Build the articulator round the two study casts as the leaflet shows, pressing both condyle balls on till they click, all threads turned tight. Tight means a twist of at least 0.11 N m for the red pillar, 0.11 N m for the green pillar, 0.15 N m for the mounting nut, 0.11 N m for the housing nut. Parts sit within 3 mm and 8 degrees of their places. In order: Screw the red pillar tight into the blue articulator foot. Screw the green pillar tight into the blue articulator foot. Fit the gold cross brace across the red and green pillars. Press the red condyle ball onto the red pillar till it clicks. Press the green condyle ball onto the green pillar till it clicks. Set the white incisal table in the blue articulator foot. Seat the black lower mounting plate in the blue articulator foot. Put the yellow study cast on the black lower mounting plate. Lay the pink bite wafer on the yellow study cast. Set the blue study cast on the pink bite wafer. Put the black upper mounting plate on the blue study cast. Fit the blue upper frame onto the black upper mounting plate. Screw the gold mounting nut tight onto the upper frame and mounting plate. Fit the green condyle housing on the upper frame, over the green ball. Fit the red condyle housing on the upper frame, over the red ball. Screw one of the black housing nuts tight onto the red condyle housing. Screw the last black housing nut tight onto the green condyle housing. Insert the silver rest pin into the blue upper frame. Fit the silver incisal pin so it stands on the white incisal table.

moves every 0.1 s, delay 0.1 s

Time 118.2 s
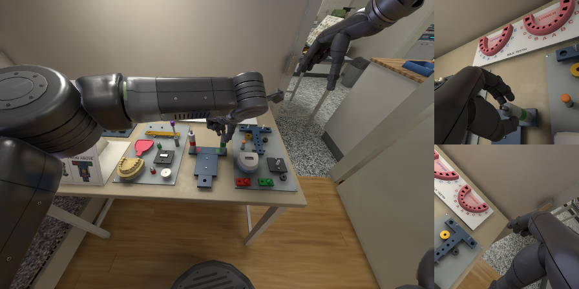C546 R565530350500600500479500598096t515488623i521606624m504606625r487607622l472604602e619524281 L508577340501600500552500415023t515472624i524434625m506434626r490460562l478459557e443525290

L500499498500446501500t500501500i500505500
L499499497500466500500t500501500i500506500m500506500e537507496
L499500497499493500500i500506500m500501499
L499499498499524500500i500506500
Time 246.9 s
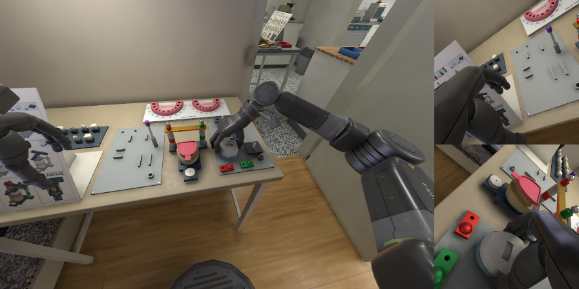C547 R513593340500600500402500479069t515503625i524587626m506588625r491540559l479540554e598557304 L424553290500600501537501407074t515498624i524409626m507408625r490460566l479461559e370521221

R500490499
R500480499e499489502
R500469499r499501499l500501499e498484503
R499461499e496482504
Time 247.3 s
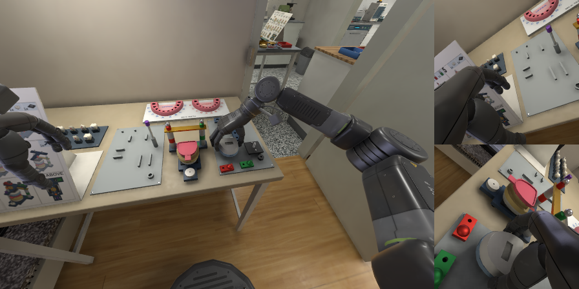C547 R513588340500600500402500479069t515503625i524587626m506587625r491541558l479540552e598555304 L424553290500600500537500407074t515498624i524409626m507408625r490460566l479461559e370521221

R495454498e491480506
R486453495500501500500r500501499l500501499
R470462491
R457476488
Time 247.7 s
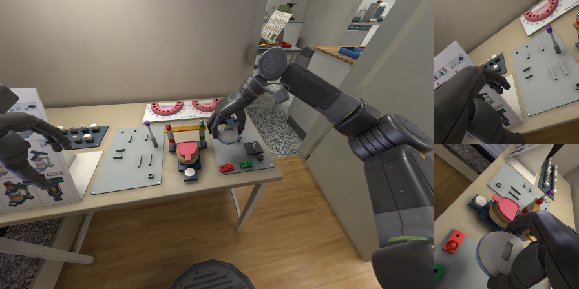C547 R509572339500600500402500480069t515503625i524587626m506587625r490542557l478542551e595548307 L424553290500600501537501407074t515498624i524409626m507408625r490460566l479461559e370521221

R450488486
R451494487e467491512
R455498487501501500500
R462500489
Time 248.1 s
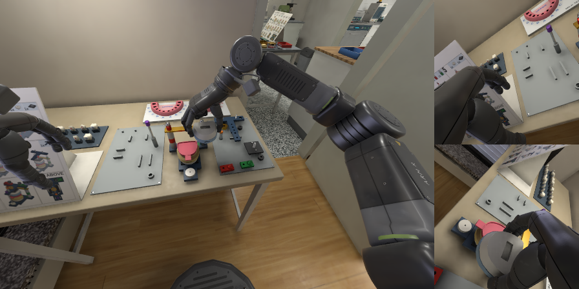C547 R490568334501600500402500480069t515503625i524587626m506587625r490542556l478542551e582544312 L424553290500600500537500407074t515498624i524409626m507408625r490460566l479461559e371521221

R470506490
R479510493
R489513496
R497512498
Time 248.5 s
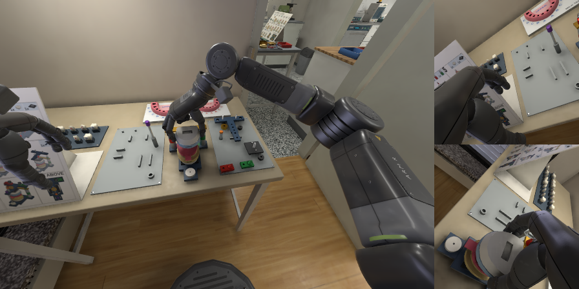C547 R480570331501600501402501481069t515503625i524587626m506587625r490542556l478542551e573543314 L424553290500600501537501407074t515498624i524409626m507408625r490460566l479461559e371521221

hold
R502501499
hold
hold
R501499500499500500500
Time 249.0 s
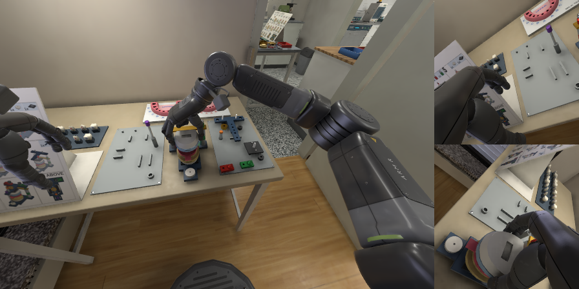C547 R479574331501600501402501481069t515503625i524587626m506587625r490542556l478542551e572545314 L424553290500600501537501407074t515498624i524409626m507408625r490460566l479461559e371521221

R500501500498500501500
R499503500497499501500
R499504499
R500504499
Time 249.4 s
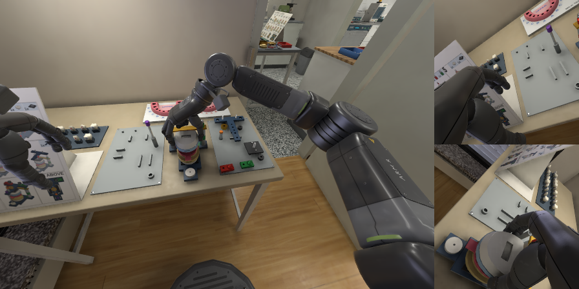C547 R478575331500600498402499480069t515503625i524587626m506587625r490542556l478542551e572546315 L424553290500600501537501407074t515498624i524409626m507408625r490460566l479461559e371521221

R501504499
R502503499
hold
hold
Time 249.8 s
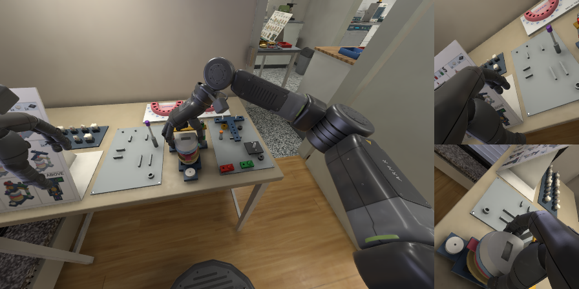C547 R478577331500600498402499480069t515503625i524587626m506587625r490542556l478542551e572547315 L424553290500600501537501407074t515498624i524409626m507408625r490460566l479461559e371521221

hold
R501501500t501512500i500494500m500494499
Rt501500500i500499500m500499500
Rt500499500i500501500m500501500
Rt500499500i500502500m500502500
Rt500499500i500502500m500502500
Rt500498500i500503500m500503500
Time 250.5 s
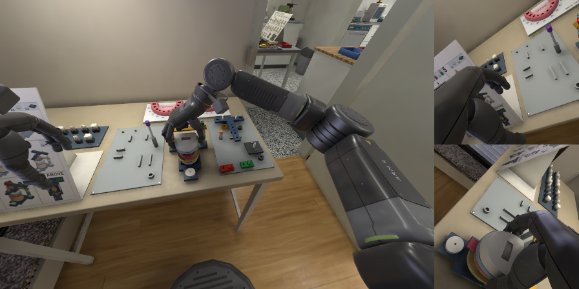C547 R478577331500600498402499480073t516501624i524588626m506589625r490542556l478542551e572548315 L424553290500600501537501407074t515498624i524409626m507408625r490460566l479461559e371521221

Rt499496500i500506500m500506500r500500503l501498502
R501498499r500499504l500499503
Rt500499500i500504500r500497505l501498506
Rt500501500r500499506l500500504
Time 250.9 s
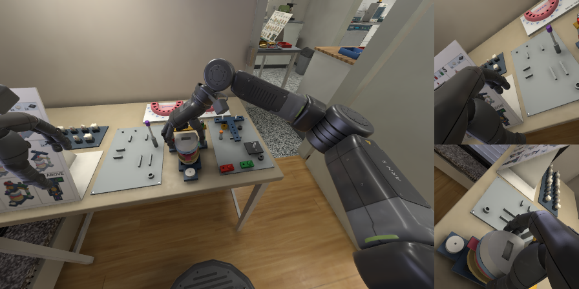C547 R478577331500600498402499480082t515497624i524594626m506594625r490542559l479541553e572548315 L424553290500600501537501407074t515498624i524409626m507408625r490460566l479461559e371521221

Rl500499502
Rr500501503l500500502
Rr500500502
hold
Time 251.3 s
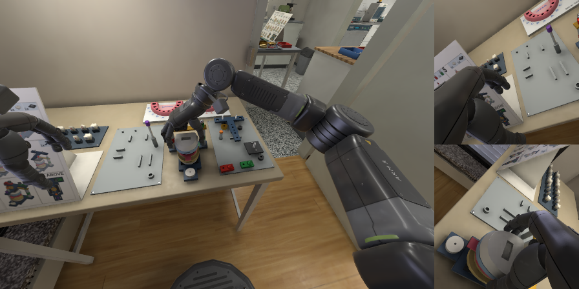C547 R478577331500600498402499480083t515498624i524596626m506595625r490541564l478540557e572548315 L424553290500600501537501407074t515498624i524409626m507408625r490460566l479461559e371521221

Rl500500501
Rr500500501
hold
Rl501499501
R502499499
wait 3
R501489500
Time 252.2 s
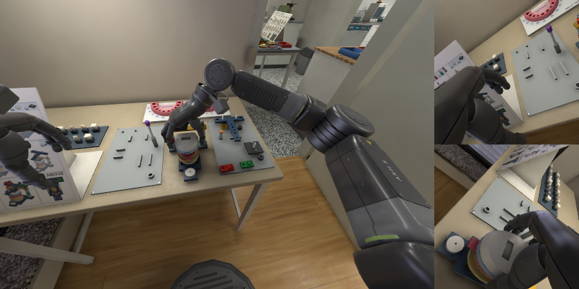C547 R478577331500600498402499480083t515498624i524596626m506595625r490540566l479539559e572548315 L424553290500600501537501407074t515498624i524409626m507408625r490460566l479461559e371521221

R502479500t500503500i500498500m500497500e498487500
R505467500t500505500i500496500m500495500e499481500
R511463501t500505500e504481498
R527472505501500500500t500501500i500501500m500499500e516489496
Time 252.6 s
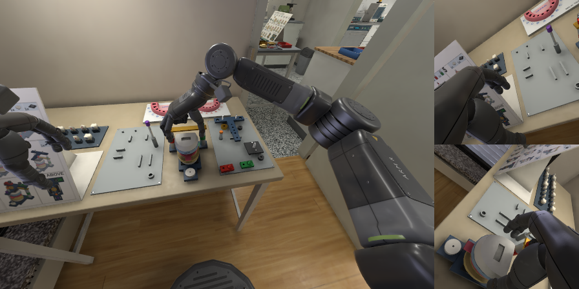C547 R479569331500600498402499480076t515501624i524593626m506592625r490540566l479539559e572543315 L424553290500600501537500407074t515498624i524409626m507408625r490460566l479461559e371521221

R544485509t500507500i500498500m500497500r500500499e530497492
R556500511t500501500i500499500m500499500r499500500e539507489
R557507511t500505500m500498500r500500499e541510486
R557512511t500497500i500499500m500501500r500500501e539511485
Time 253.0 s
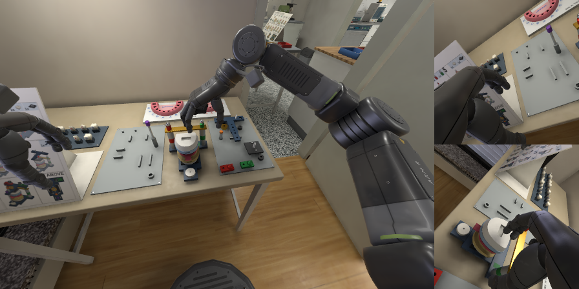C547 R496564335500600499402499480070t515506624i524591626m506590625r490540566l479539559e582542312 L424553290500600501537501407074t515498624i524409626m507408625r490460566l479461559e370521221

R556512511t500498500r501500500e537510483
R557513512501500500500r500500501
R555512511r499500500
R554514511r499500500
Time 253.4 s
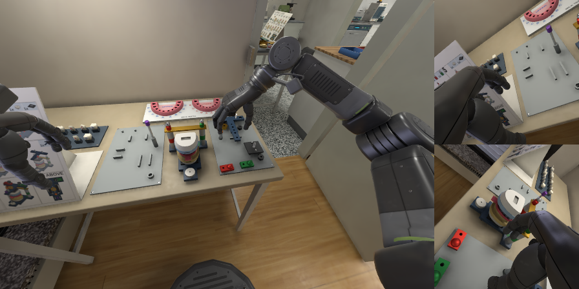C547 R518569340499600499402499480072t515504624i524591626m506590625r490540566l479539559e597546305 L424553290500600501537501407074t515498624i524409626m507408625r490460566l479461559e370521221

R552515511
R542520508
R529523505e514507488
R515524502501499499500e508505493
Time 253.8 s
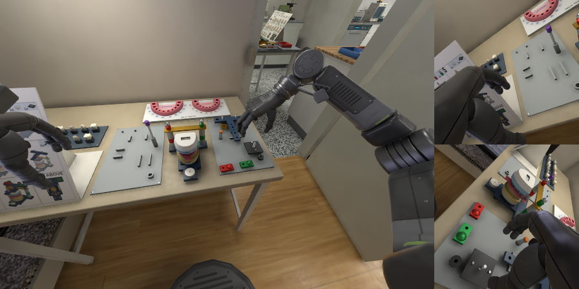C547 R536577344499600500402499480072t515504624i524591626m506590625r490540566l479539559e607550298 L424553290500600501537501407074t515498624i524409626m507408625r490460566l479461559e370521221

R506521501
R500513499
hold
hold
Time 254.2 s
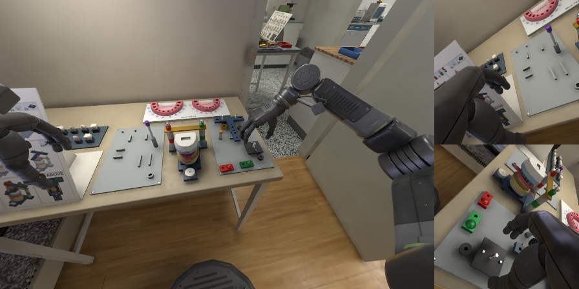C547 R539584345500600500402500479072t515504624i524591626m506590625r490540566l479539559e610552296 L424553290500600500537500407074t515498624i524409626m507408625r490460566l479461559e370521221

hold
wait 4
R499507499
R498515499
R499520499
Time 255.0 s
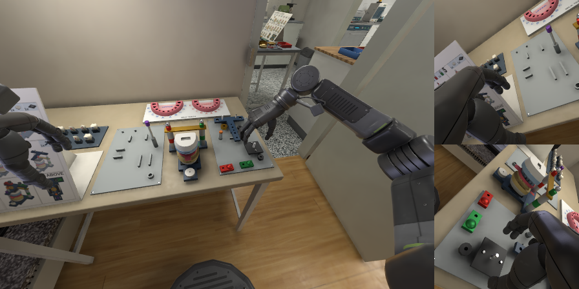C547 R538586345500600500402500479072t515504624i524591626m506590625r490540566l479539559e610553296 L424553290500600501537501407074t515498624i524409626m507408625r490460566l479461559e370521221

R499520499
R500517499
R500512499
R500506499500500500500
